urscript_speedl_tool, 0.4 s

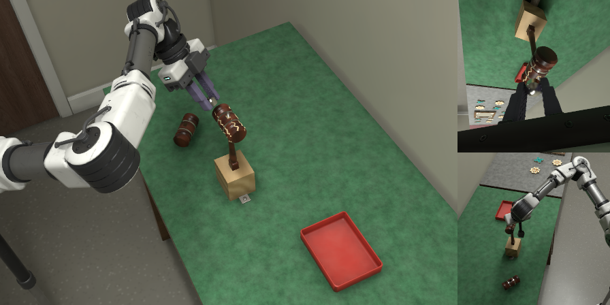R -110 897 888, 46 85 -25, 47 1 88, 23. Camera 1189, -6 77 64, 100 8 0

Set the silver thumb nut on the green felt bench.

speedl(in_tool([0.205, -0.058, -0.005, 0.00, 0.41, 0.04]), a=5)
rq_move(254)
